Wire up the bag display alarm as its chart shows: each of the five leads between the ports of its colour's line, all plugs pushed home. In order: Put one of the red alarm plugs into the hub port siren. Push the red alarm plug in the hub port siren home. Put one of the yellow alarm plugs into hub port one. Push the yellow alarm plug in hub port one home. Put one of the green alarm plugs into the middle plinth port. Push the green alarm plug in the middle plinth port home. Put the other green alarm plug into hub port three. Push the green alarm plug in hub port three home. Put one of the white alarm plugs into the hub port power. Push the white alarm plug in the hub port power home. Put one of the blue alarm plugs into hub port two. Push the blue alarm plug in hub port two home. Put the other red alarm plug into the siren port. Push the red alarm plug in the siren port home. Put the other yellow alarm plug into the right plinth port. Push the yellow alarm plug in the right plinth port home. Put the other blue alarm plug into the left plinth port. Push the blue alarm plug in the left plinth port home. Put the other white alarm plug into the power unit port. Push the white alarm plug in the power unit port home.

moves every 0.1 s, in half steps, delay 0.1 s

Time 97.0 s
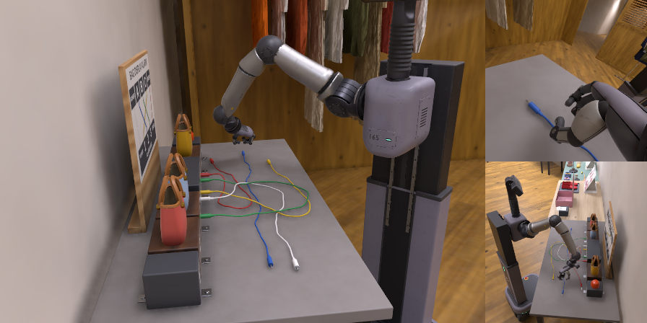C520 R499628635489588546597500525013t514522591i514557591m505537562r492534555e523534582

R506524519501510502500
hold
hold
R502500499
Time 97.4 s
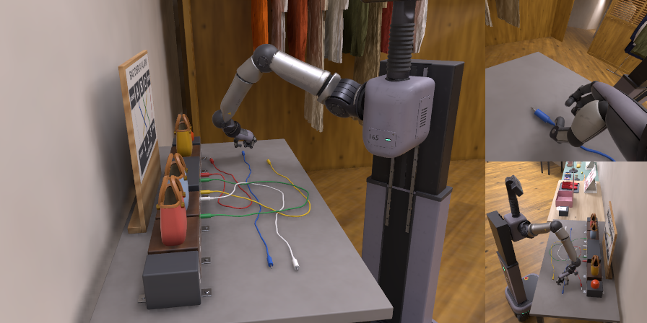C520 R501633641493588548599500516013t514522591i514557591m505537562r492534555e521540587

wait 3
R500498497
hold
hold
R500500497
hold
hold
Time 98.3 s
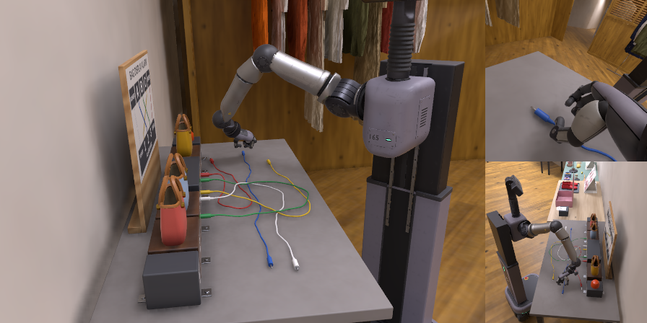C520 R501633640493588548599500516013t514522591i514557591m505537562r492534555e521540587

R502498499
hold
R501504507
R499516520
R496534532
R495548536501498502500
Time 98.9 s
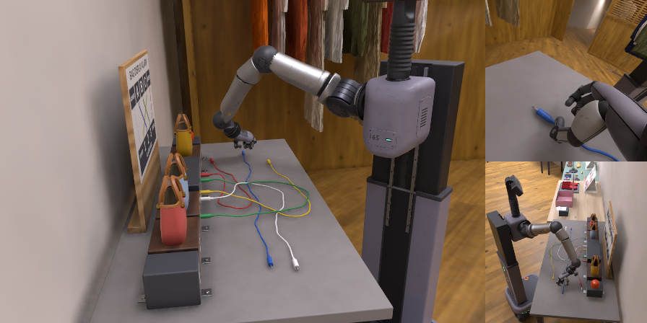C520 R500635643493588548599500515013t514522591i514557591m505537562r492534555e521543589

R496552530
R499546517
R501532507
R501518502
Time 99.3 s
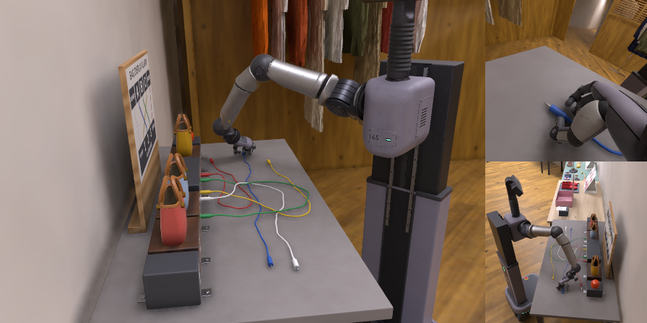C520 R500643647492587548599500516013t514522591i514557591m505537562r492534555e519549592

hold
R502502499500500500500
Rt501505499i501495500
hold
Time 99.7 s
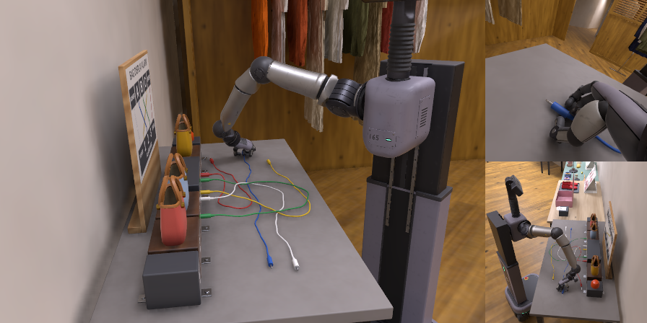C520 R500644647492587548599500516011t514522591i514556591m505537562r492534555e519550593

Rt500504500i500495500
Ri500495500
hold
Rt500502500i501495500
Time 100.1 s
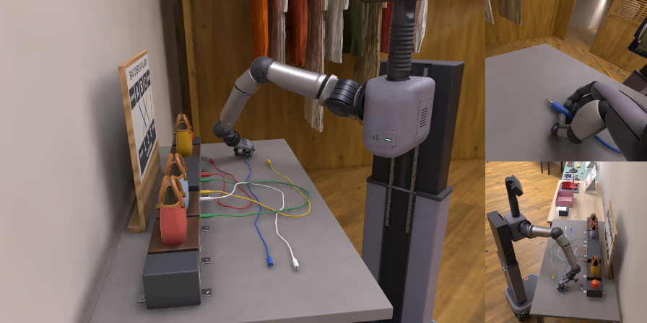C520 R500644647492587548599500516004t515526591i515550592m505537562r492534555e519550593

Rt500503500i501495500
Rt500499500i500499500
Rt500503498i500496498m500500499r500500499
Rt500505498i501494497m500500497r500500497
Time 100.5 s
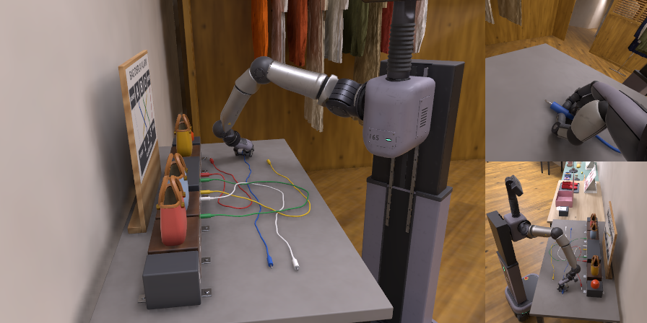C520 R500644647492587548599500516003t515526591i515548592m505537562r492534555e519550593

Rt500504498i501496498
Rt500503499m500500497r500500498
Rm500500497r500500498
Rr500501498
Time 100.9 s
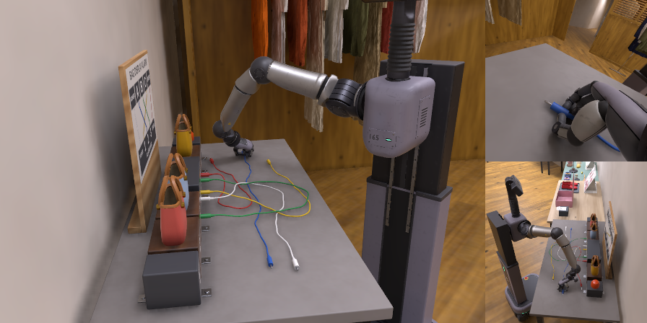C520 R500644647492587548599500516002t515527590i516547592m505537557r492534551e519550593

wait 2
R502490499
R504474499
R504456499
R507440499
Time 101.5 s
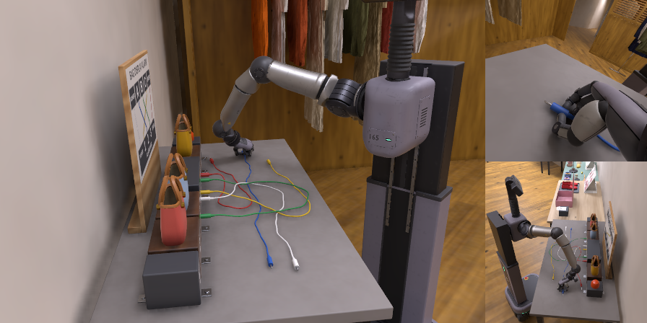C520 R500643647492587548599500516002t515527590i516547592m505537557r492535550e519550593

R507442499
R506458500
hold
hold
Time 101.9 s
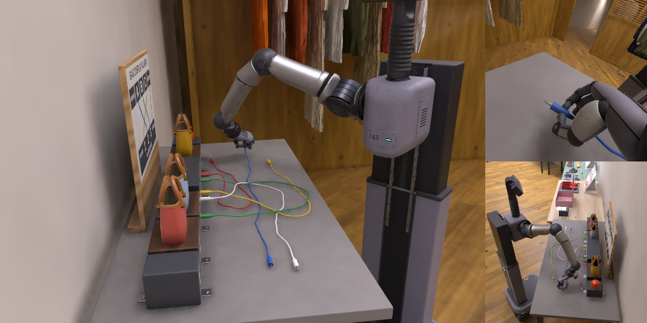C520 R500635647492587548599500516002t515527590i516547592m505537557r492535550e521543591

hold
hold
R501478489500498500500t501505498i501495498
R497460476500494500500t501506498m500500498r500501498e508468472
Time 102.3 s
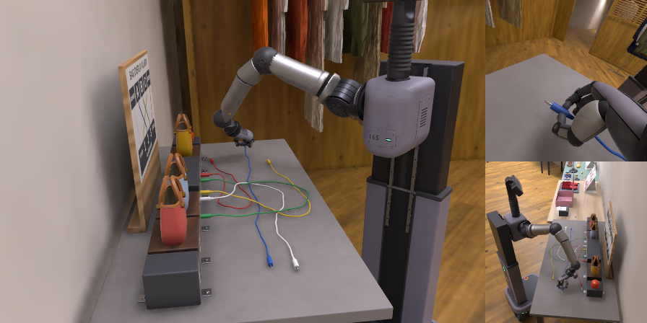C520 R500634647492587548599500516002t515527590i516547592m505537557r492535550e521543591

R493450440500476500500i501494497
R486454404499458498500m500500498r500500498
R481468371499444498500m500501498r500500498
R478480352497436497500t501507497i501493496
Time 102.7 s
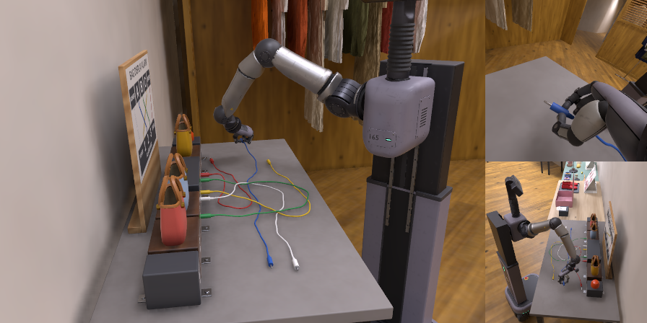C520 R498627635484588545594500533002t515527590i516547592m505537554r492535548e524533580

R477490345497432497500t501509496i501492495
R476496344496430498500t501510496i501491495m500500499e526464393
R476500341496430498500t501511495i501490494
R476500341496430498500t502512494i503489493
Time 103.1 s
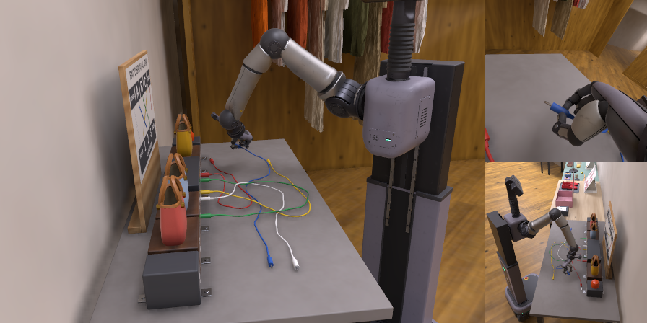C520 R493626611470588536576500565001t514528590i517547592m505538553r492536547e528527564

R476500341497428497500i501488493
R474500342497428497500t503512494
R474502342497428497500
R474502342499430498500e540496421
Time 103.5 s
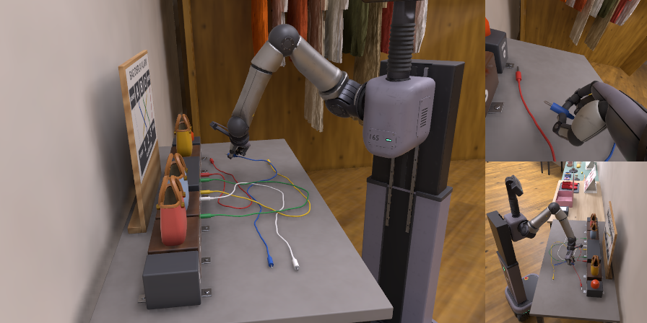C520 R489626589461589523550500587001t514528590i516546592m505538553r492536547e532524553

R474506342499430498500e537502423
R471508345499430498500t502511495i502491495e533508429
R467518354499432496500t501507497i501494497r499501500e522518436
R464530370499440496500t502506497i501495497e510530444
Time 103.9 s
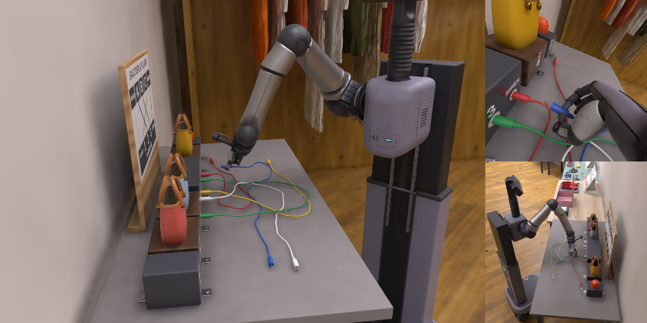C520 R484628561456590505510500600001t514528590i516547592m505538553r492536547e538525538

R463542405499458498500e492542457
R466546439e481546469
R475536471t501507497i500493496
R487520488500496500500t501506498i500494497
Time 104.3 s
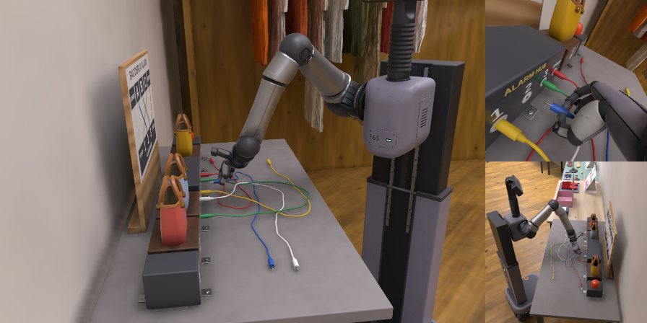C520 R478634549457590497492500600002t515528590i516547592m505538553r491537547e536531532

hold
hold
hold
hold
hold
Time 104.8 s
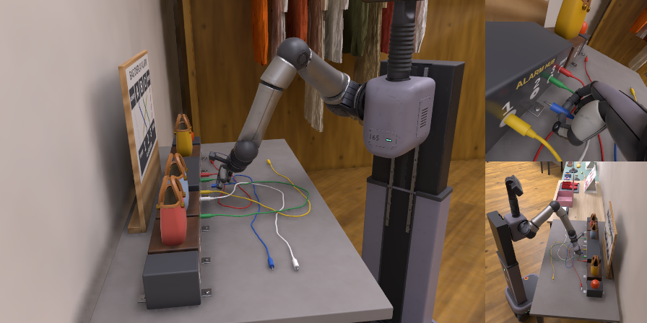C520 R477636548457590496491500600002t515528590i515547592m505538553r491537547e536533532

hold
R503498500
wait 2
R490498501498504504500
R480498501498506507500
R474498501499506508500
R473498499
R475496498
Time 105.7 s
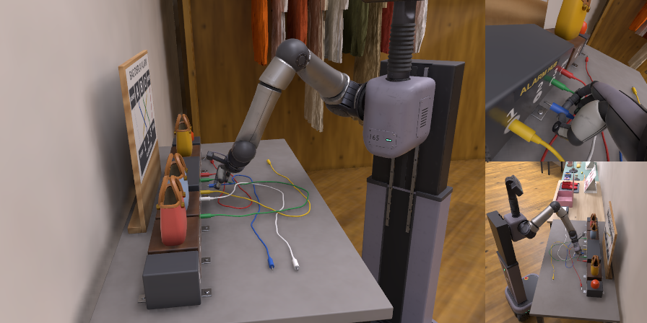C520 R474636549455589497494500600002t515528590i515547592m505538553r491537547e534534532

R476498497
R478498496
R478498496500500500500
Rt502507497i502493496
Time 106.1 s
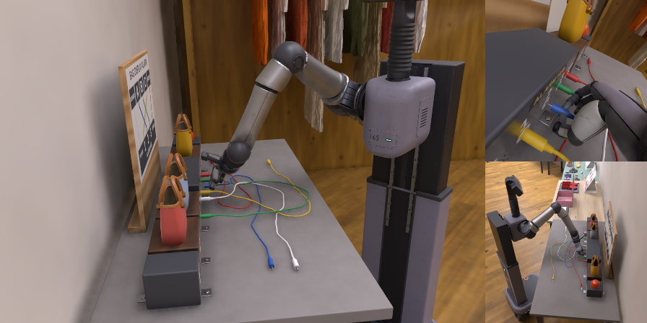C520 R471636548454589498494500600002t514528590i515547592m505538553r491537547e532535533

Rt502508496i502492495
Rt503509496i502490494
Rt503510495i501489493
Rt503512494i502488492
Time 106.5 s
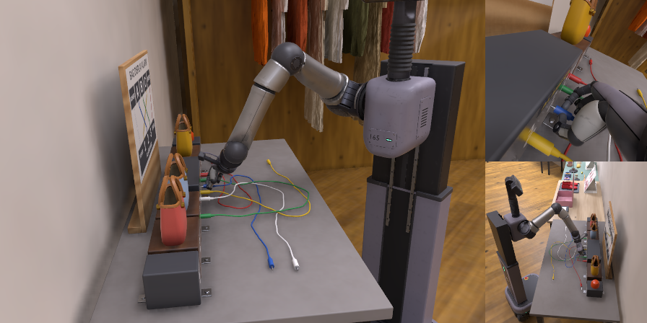C520 R469635548454589497494500600002t514528590i516547592m505538553r491537547e532536534

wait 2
R503498500t503514493i503486491
Rt504517491i504484489
R500498500i504484488
R496498498t503513493i503487491
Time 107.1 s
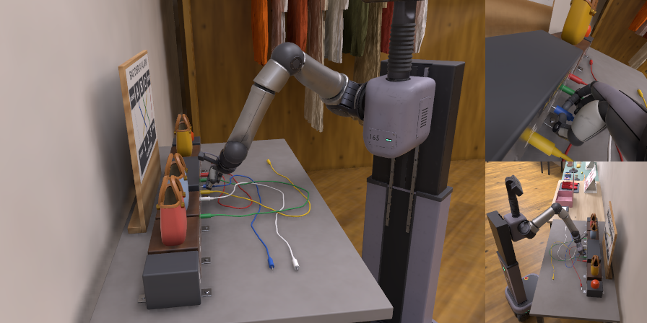C520 R469635548454589497494500600002t514528590i515547592m505538553r491537547e532536534

R490500498t503514493
R487500498t503516491i503485489
R487500498t504518490i504484488
hold
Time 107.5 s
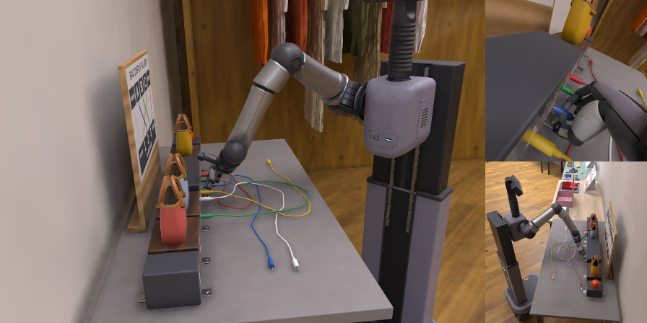C520 R469635548454589498494500600001t514528590i516547592m505538553r491537547e531536534

R490500498
hold
hold
R497500500t502509496i502491495
R503498500t501500500i500499500
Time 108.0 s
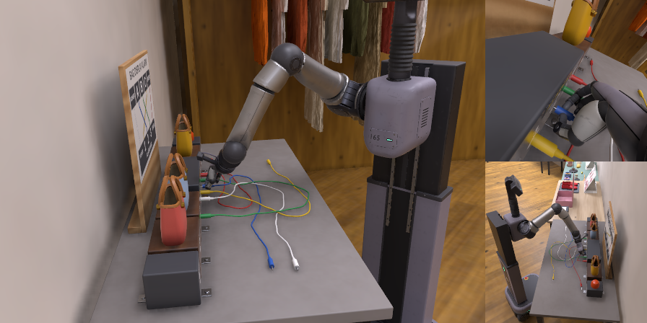C520 R468635548454589498494500600001t513528590i515547592m505538553r491537547e531536534

R507498499t500498500i500501500
R516500500t500497500i499503500
R530502501t500496501i499504500
R543502500t500494500i499508499m500499502r500499502
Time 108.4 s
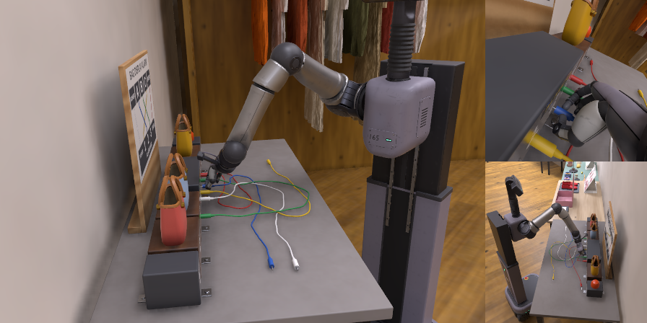C520 R469635548454589497494500600004t513526590i515548592m505538553r491537547e532536534

R538500501t500497500m500500505r500499504
Rt501500500i500504500m500500505r500499504
Rt501502500i500501500m500500505r501499504
R506498500t501504500i500496500m500499505r501498505
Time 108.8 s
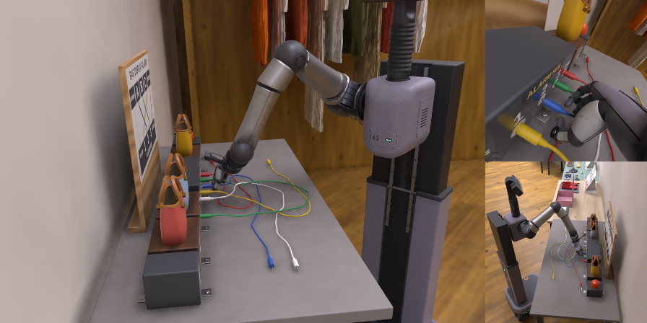C520 R474636548454589497494500600011t514522591i515556592m505537558r491535551e534534532

Rt500505500i500495500
R504498499t500504500i500495500
Ri500495500
Ri501495500
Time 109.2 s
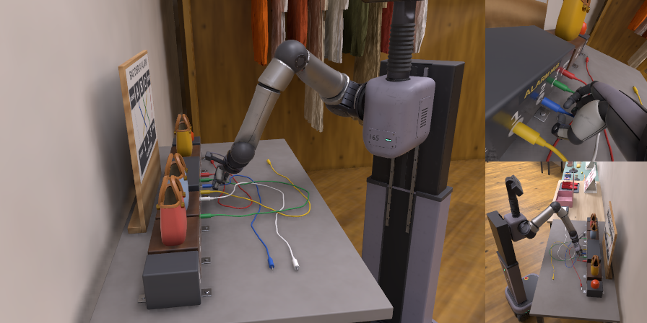C520 R474636548454589497494500600004t514527591i515551592m505536562r492533555e534534532

Rt501501500i501495500
Rt501503500i501495500
Rt500504500i500495499
Rt500504500i500499500
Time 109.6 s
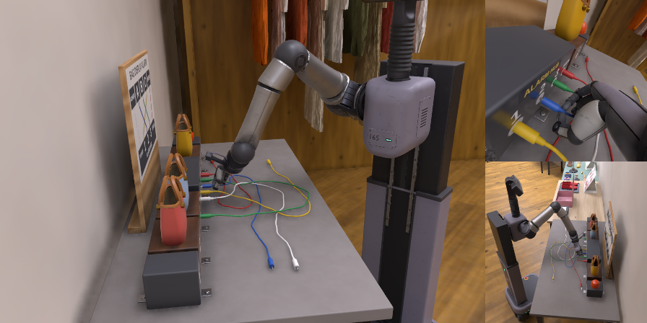C520 R474636548454589497494500600000t515529591i516545592m505536562r492533555e534534532

Rt500502498i501497498
Rt501506497i502493496m500500498r500501498
Rt501509494i502489493m500500497r500500497
Rt501510495
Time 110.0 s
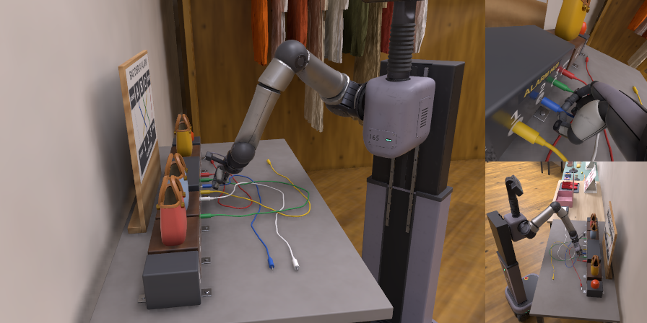C520 R474636548454589497494500600000t515530590i517544592m505536561r492534554e534534532

Rm500500497r500500498
Rt501506497i501493496r500500498
Rt501504498i501495497m500500497r500500498
R500498500t500504498r500500498
R494496500i500495497m500500497r500500498
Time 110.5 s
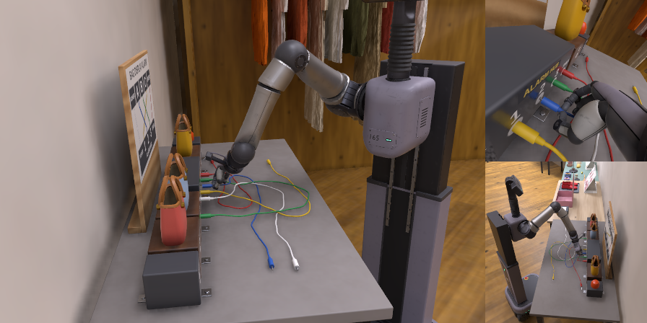C520 R474636548454589497494500600000t515530590i517544592m506536556r492534551e534534532

R490494498r500501498
R486496496m500501498
R482496494t501506497i501494496r500501499
R478498493t502507497i501493496m500501499r500501499
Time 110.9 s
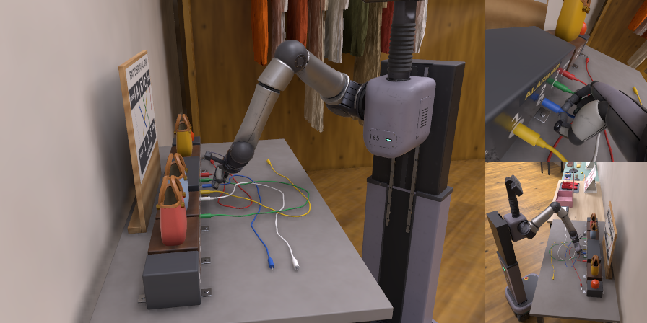C520 R474635548454589498494500600000t513530590i516544592m506537554r492535549e534534533

R475498493t503508496i502491495
Rt503509496r500501499
Rt503510496i502490494
R496498498
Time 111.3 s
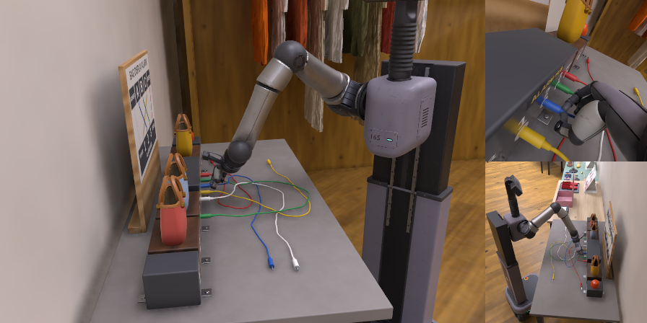C520 R472635548454589498495500600000t513530590i516544592m506538553r492536547e533535534

R506498500
R507498502
hold
hold
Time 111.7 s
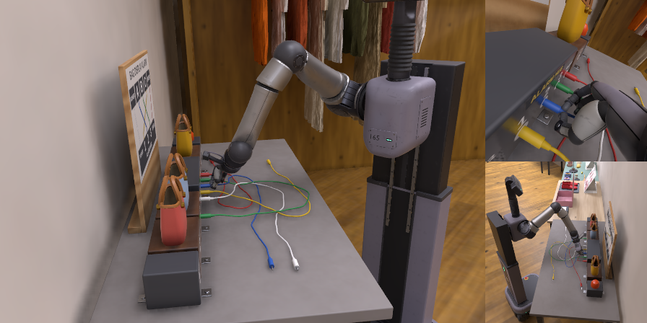C520 R472635548454589497494500600000t513531590i516544592m506538553r492536547e533534533

Rt502508496
Rt502505497i501493496
Rt501504498i500494497
Ri501495497
Rt501502499i501499498m500500502r500499502
Rt500496500i499507499m500499503r500498505
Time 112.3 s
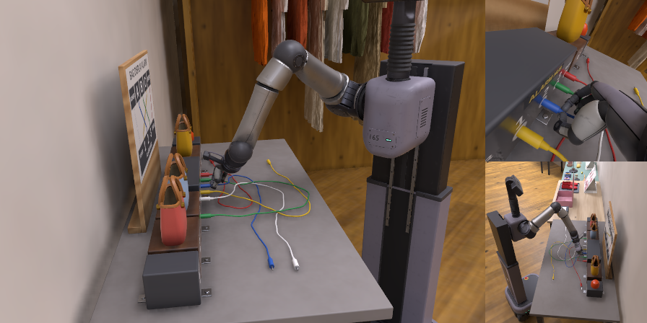C520 R473635548454589497494500600000t514530590i516544592m506538553r492536548e533534533

Rt500492500i498512499m500498507r500498507
R502498499t500492501i498512501m500499507
Rt500495500r500500504
Rm500501503r500500502
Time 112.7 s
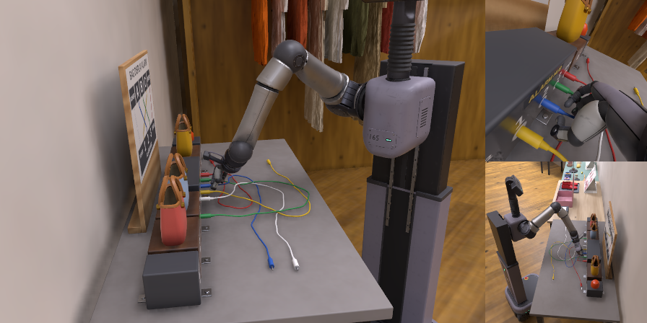C520 R473635548454589497494500600012t514522591i514557592m506536561r492534555e534534533

Ri500501500
R504494499t501504500i501495500
R510478502t500502500i500497499e514482501
R518458511t501505499i501495498m500500498r500500498e523464509
R521444545499498498500t500501500i500499500m499500500r499500500e529448525
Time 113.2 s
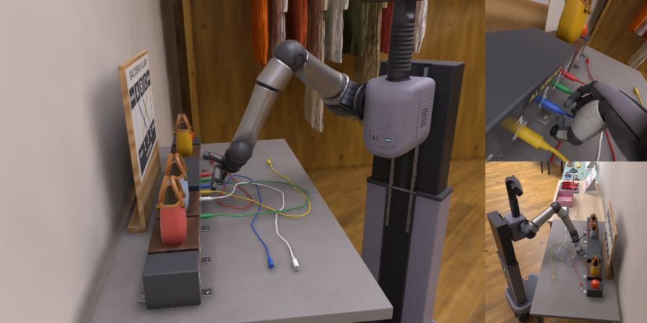C520 R473634548454589497494500600009t514524590i515554591m506537562r492534556e535532533

R521440585500494497500t500502499i501496499m500500499r500500499
R516452626502492496500t500500501i500500501m500500501r500500501
R512466651500490494500t500501499i500498499
R508482665500490494500t500505498i500495498m500500498r500500498
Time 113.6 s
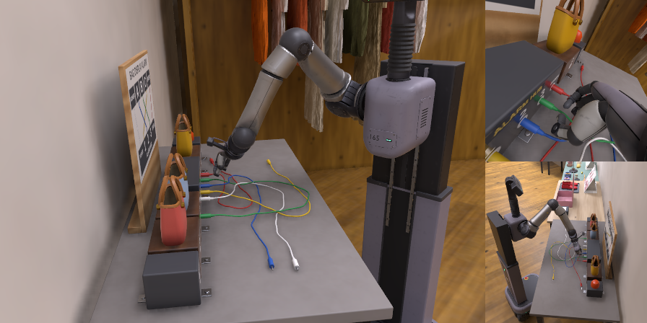C520 R476626561455589496491500600005t515526590i515552591m505536562r492534555e538524539

R505490670500490494500t500501500i500501500m500500501r500500501
R505494673502492493500t500499501m500500501r500500501
R506496675502492493500r500500501
R506498675502492493500
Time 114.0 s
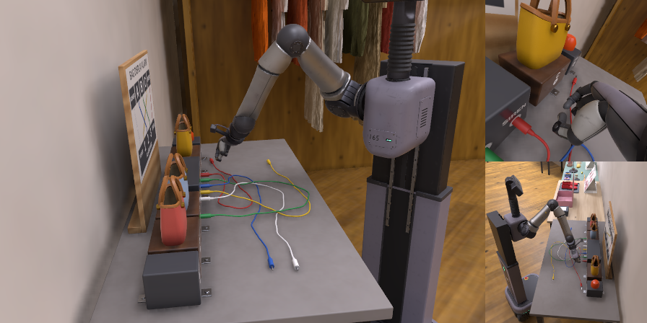C520 R476624588458591494485500599004t515527590i515552591m505536562r492534556e534524547

R505504673500490494500
R505510668502490496500
R504518655502490496500
R504532624502492496500
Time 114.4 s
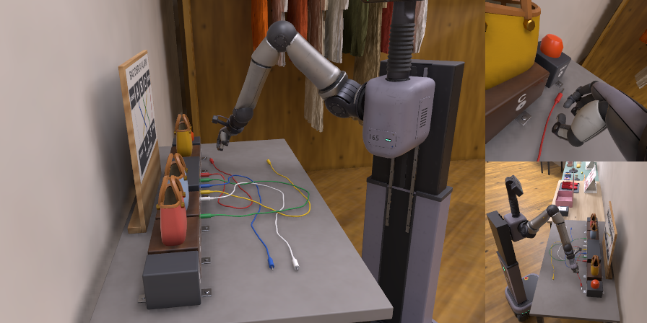C520 R476625615461592492481501598005t515527590i515552591m505536562r492534556e531523575

R503542590503492497500
R503538553503496497500
hold
hold
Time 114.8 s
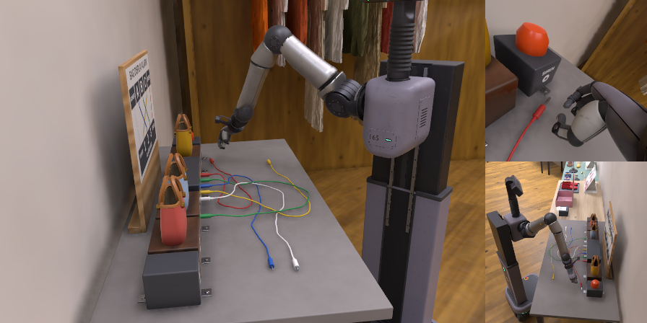C520 R476630628463593491477501597005t515527590i515552591m505536562r492534556e531527587

hold
hold
R475506493
R450516485
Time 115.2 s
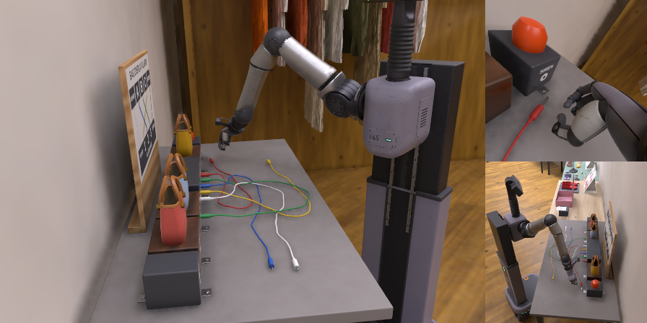C520 R476631630464593492477500597005t515527590i515552591m505536562r492534556e530528588

R428534481
R421552479
R440560483
R465560490
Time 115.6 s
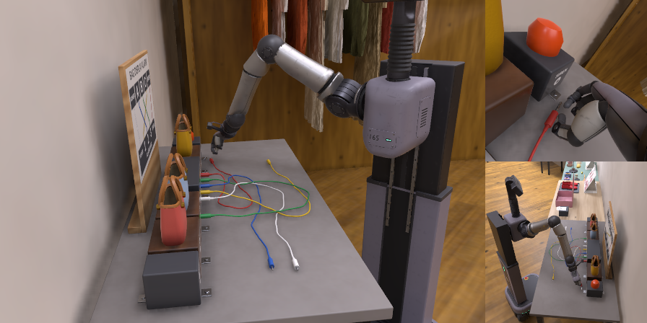C520 R468636628464593492477500597005t515527590i515552591m505536562r492534556e524534582

R496542498
R517522504
R529506506
R536502505
